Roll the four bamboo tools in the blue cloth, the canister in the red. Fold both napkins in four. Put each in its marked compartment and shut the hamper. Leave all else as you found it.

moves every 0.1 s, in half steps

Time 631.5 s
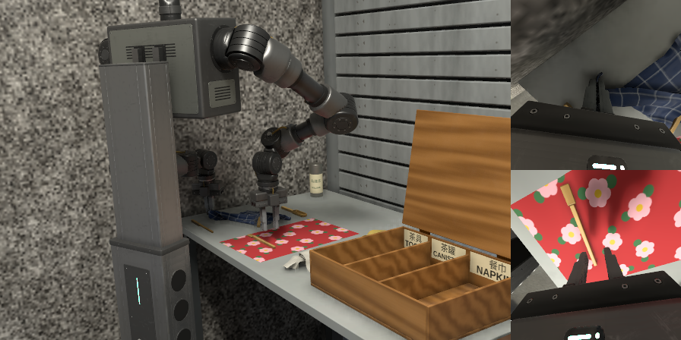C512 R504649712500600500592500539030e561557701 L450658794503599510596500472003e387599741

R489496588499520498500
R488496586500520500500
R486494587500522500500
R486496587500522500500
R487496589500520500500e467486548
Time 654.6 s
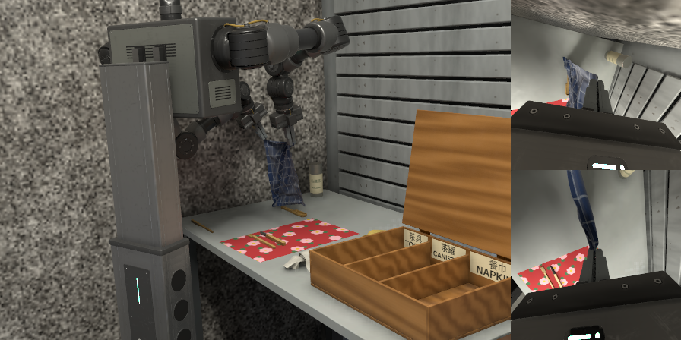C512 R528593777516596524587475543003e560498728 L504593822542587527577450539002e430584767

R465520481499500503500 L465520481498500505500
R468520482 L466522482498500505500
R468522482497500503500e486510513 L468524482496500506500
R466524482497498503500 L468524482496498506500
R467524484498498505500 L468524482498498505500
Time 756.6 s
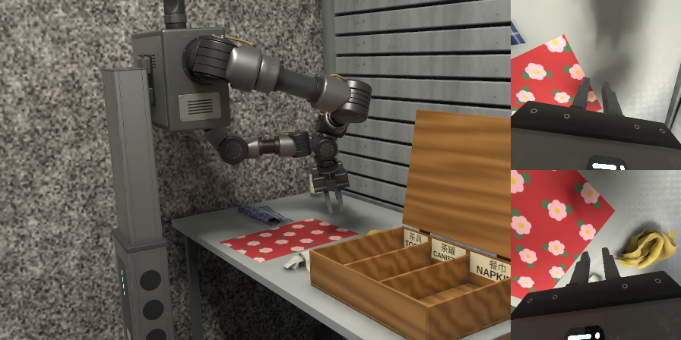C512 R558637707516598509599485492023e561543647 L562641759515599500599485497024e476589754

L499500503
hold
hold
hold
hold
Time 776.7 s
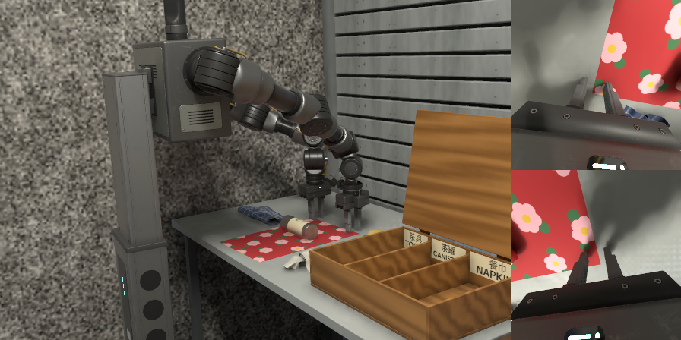C512 R574660727500600500585500553029e540556687 L548660769500600500415500447030e496565786

R499502498
hold
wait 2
R500502500 L500502500
R500504500 L500506500
R498506501 L499508498
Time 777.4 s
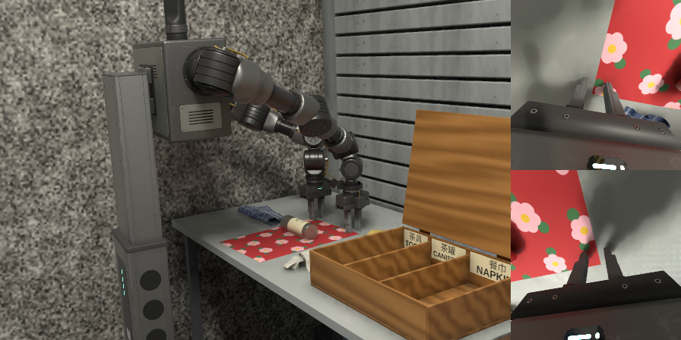C512 R574661727500600500585500553029e539557687 L548661769500600500415500447030e496565785

R498504501 L499508498
L500506500
hold
hold
hold
R502502499
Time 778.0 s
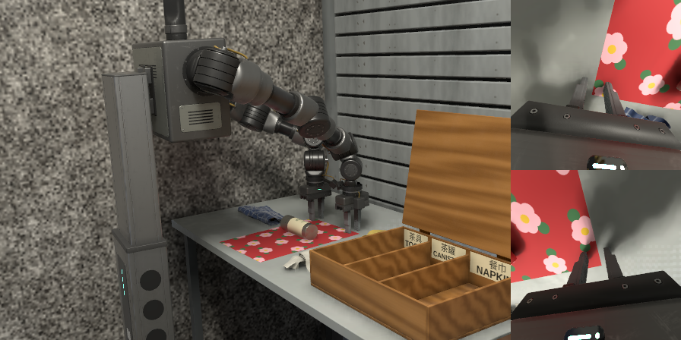C512 R574662727500600500585500553029e539557688 L548662769500600500415500447030e496565785

R502504499
L500504500
hold
hold
R498502501500500500470 L498504501500500500470
R497502499 L497504499
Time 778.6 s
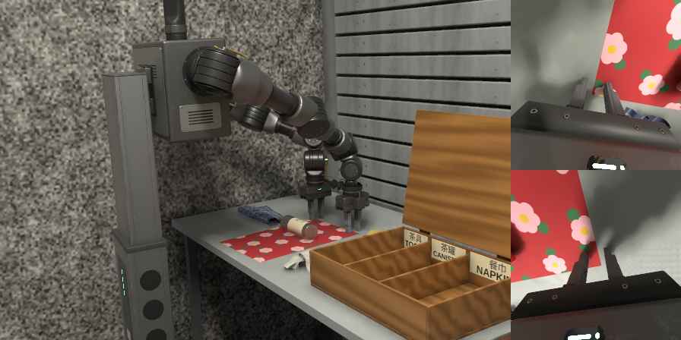C512 R574662726500600500585500553029e538558688 L548662769500600500415500447029e496565785

R497502497 L495504498
R497502497 L496504500
R497502499 L497504499
R497504497 L495504498
R496504495 L495506498
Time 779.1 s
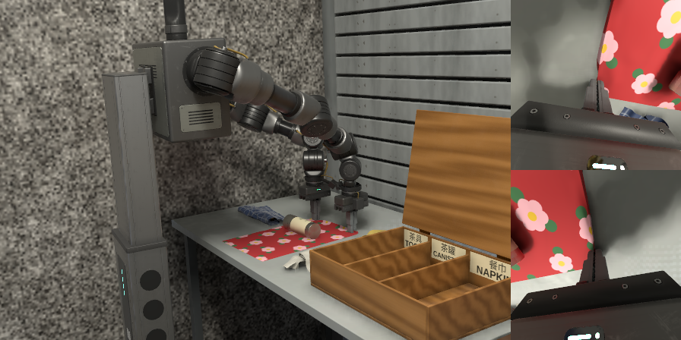C512 R573662726500600500585500553001e540557686 L547661768500600500415500447001e496566786

R494504496 L495506498
R494504496 L494504496
R494504496 L492506497
R496504495 L495506498
R494504496 L493504499
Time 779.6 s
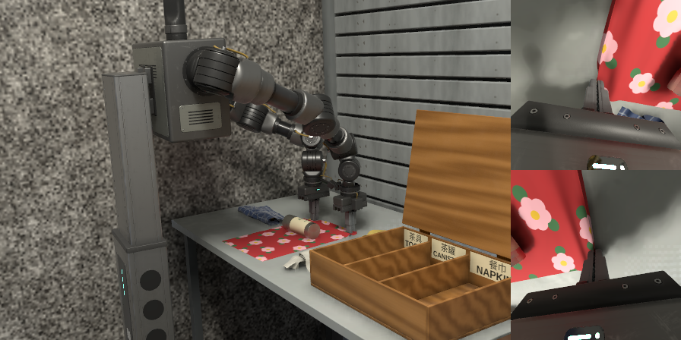C512 R572662725500600500585500553001e543556684 L546661767500600500415500447001e495566787

L495504498
R497504497
L497504499
hold
hold
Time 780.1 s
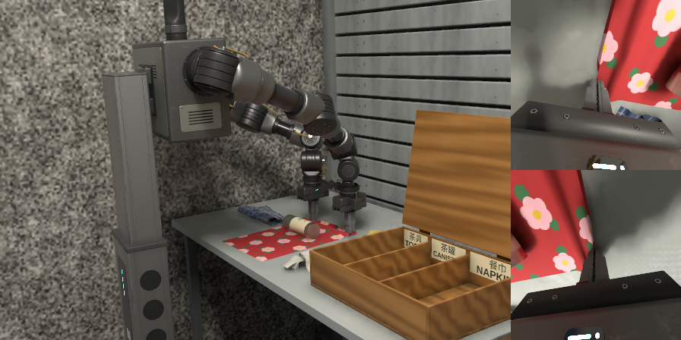C512 R571662725500600500585500553001e543555683 L545661767500600500415500447001e494567787

hold
R497494499 L496494500
R497482497 L495482498
R496464495 L493466499
R492454492 L491456495
R488450492 L488452492e498480529
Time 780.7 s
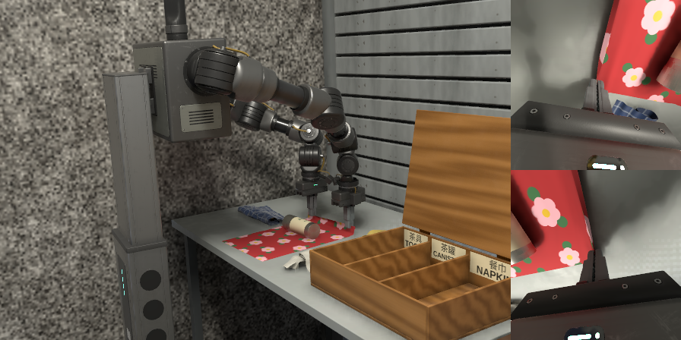C512 R570655724500600500585500553001e549550679 L544656767500600500415500447001e493565791

R483454490 L483454490e501474528
R479458487 L479456487e503470527
R478460486 L476458486e502468525
R474462481 L473462484e503468523
R470464481 L470464483e503468521
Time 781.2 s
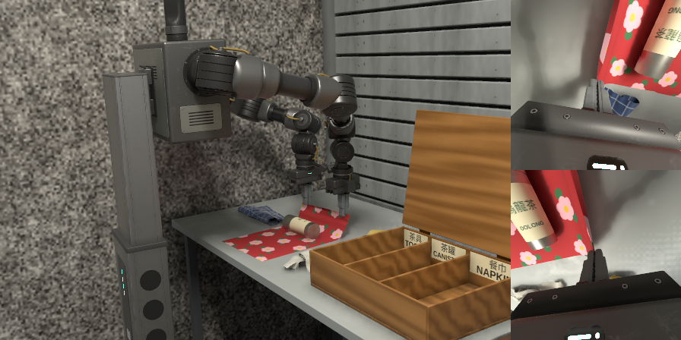C512 R565644721500600500585500553001e557541670 L539644763501600500415500447001e494557799

R467468480500500500500 L467468480500500500500e504470518
R467470480501500497500 L467472480501500497500e503470516
R464476479503500497500 L464476479503500497500e502472514
R463480477503500497500 L463480477505500496500e506472508
R462486473504500494500 L463486475504500494500e510474502
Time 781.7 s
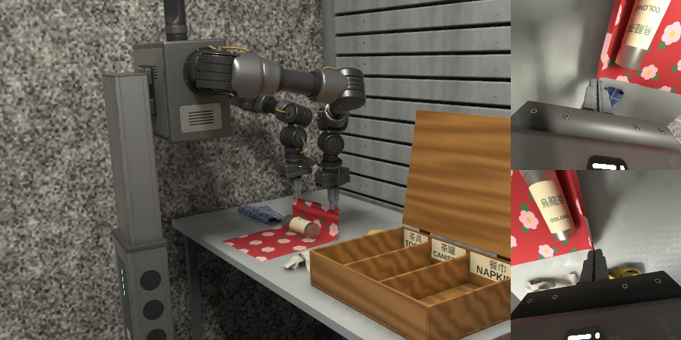C512 R556637715503600502585497553001e561536663 L530637758503600502415504447001e494550802

R461490476505500491500 L462490473504500494500e511476500
R460498474505500491500 L460496474505500491500e513478494
R459502477505500491500 L460502474507500490500e516484486
R461510476507500490500 L461508476507500490500e518488481
R463516477507500490500 L463514477507500490500e520492476
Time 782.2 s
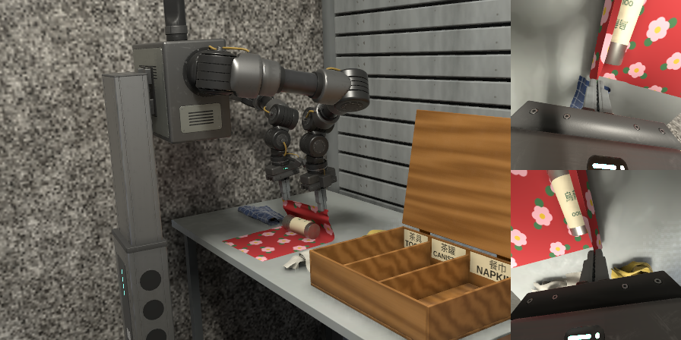C512 R546637709511599507584487553001e563537658 L520637751511599507416513447001e498545800

R466522478508500488500 L466520478506500489500e522494466
R470526481508500488500 L470526481508500488500e523502459
R470532483510500487500 L471532484510500487500e518520457
R476536486509500485500 L476536486510500487500e511534460
R484536489507500486500 L484536489508500488500e504538465
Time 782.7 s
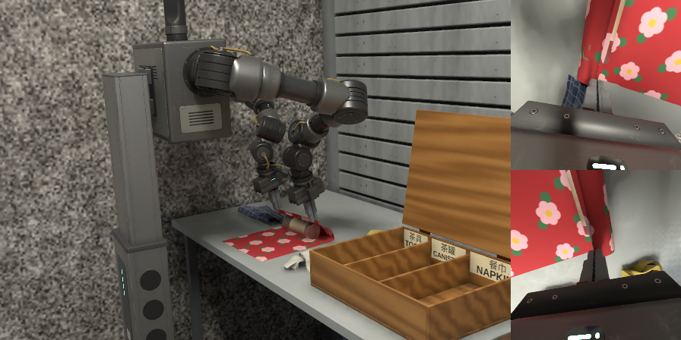C512 R539643704521597514582475551001e561546656 L512643747521597513418525449001e503548790

R489534494506500489500 L490534493506500489500e500534470
R495526498505500491500 L495526498505500491500
R497520499504500494500 L497520499504500494500
R500510500503500497500 L500510500503500497500
hold
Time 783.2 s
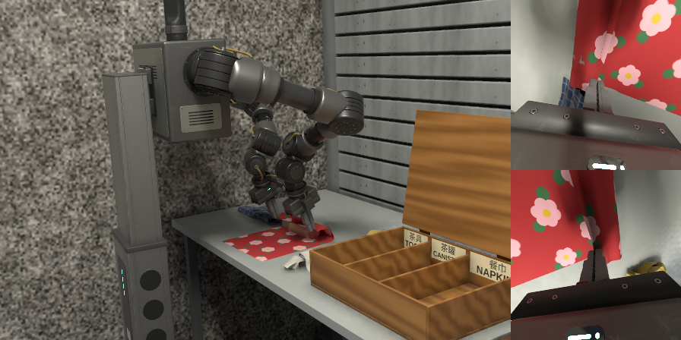C512 R537650703529594518580466550001e559552656 L511650745529594518420534450001e502554785

hold
hold
hold
R497502497 L497502499
R494506496502500499500 L494506496501500497500
R491510495501500497500 L491510495
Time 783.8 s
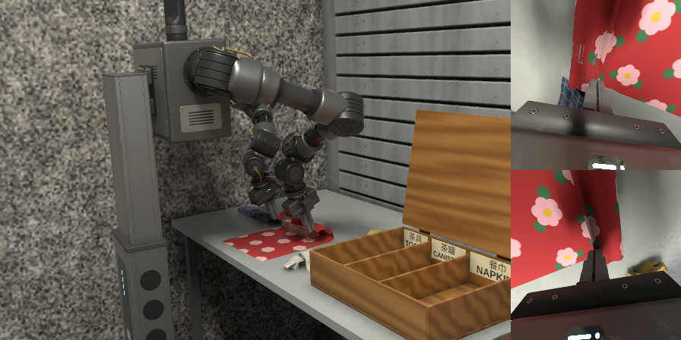C512 R536651703529594519580465549001e559553656 L510651745530594518421535450001e502555784

R490512493503500497500 L490512493503500497500
R489514494503500497500 L490514493503500497500
R490516493502500495500 L490516491502500495500
R491516495504500494500 L491516495502500495500
R491516495504500494500 L492514497504500494500
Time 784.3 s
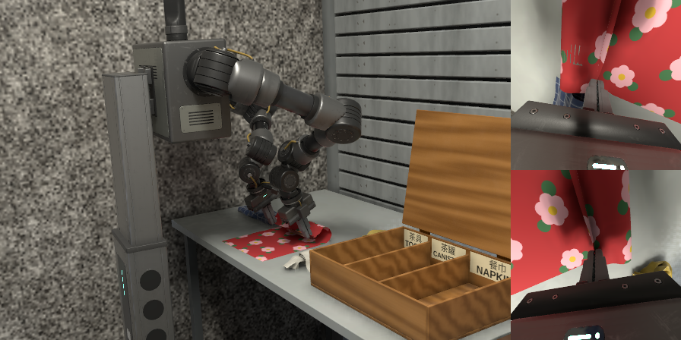C512 R534654702533592521578461549001e557557655 L508655744533592520422538451001e502560781

R494514496 L492514497
R497512497503500497500e493518490 L494514496503500497500
R497510497503500497500e494520483 L497510497503500497500
R497508497e494520483 L497508497
Re498510490
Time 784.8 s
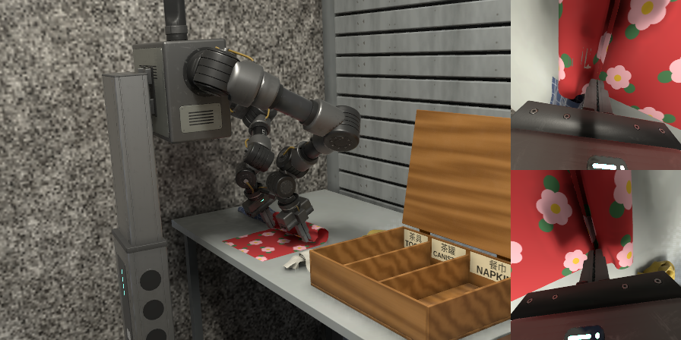C512 R533658701535591522577458548001e555562652 L506658743536591522423542452001e501563777

hold
hold
hold
R500500500500500500528 L500500500500500500529
R497500497 L497500499
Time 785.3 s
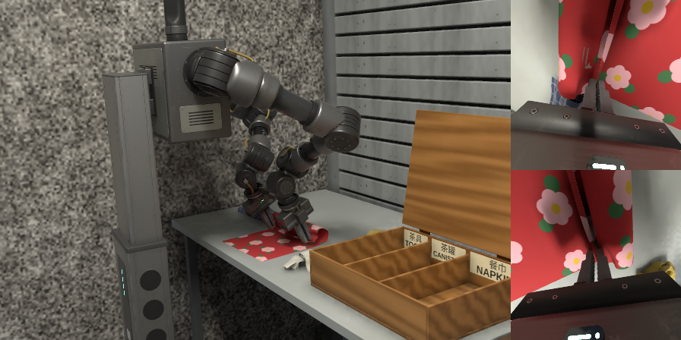C512 R533658701535591523577458548007e555563652 L506658743536591522423542452004e501564777

R492500497 L494498496
R489498494 L490498493e507496486
R486496493497500503500 L487498490499500503500e511492484
R484494489496500506500 L484494489496500506500e512484488
R482492488495500509500 L479490487495500509500e513482494
